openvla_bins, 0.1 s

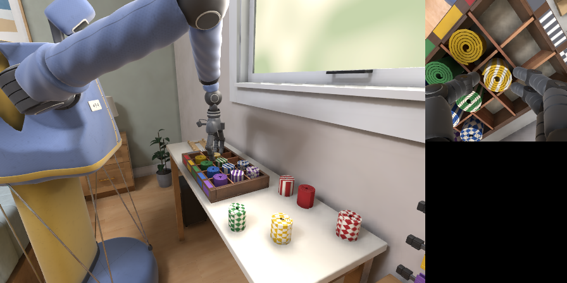R 11 56 972, 3 95 31, 38 -30 88, 57, tips 0 -40 177, 15 39 178, -15 39 178. Base. Camera 434, -3 -95 -31

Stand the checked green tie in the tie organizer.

129 122 120 128 128 128 95 128 128 128 128 128 128 128 128 128 128 128 128
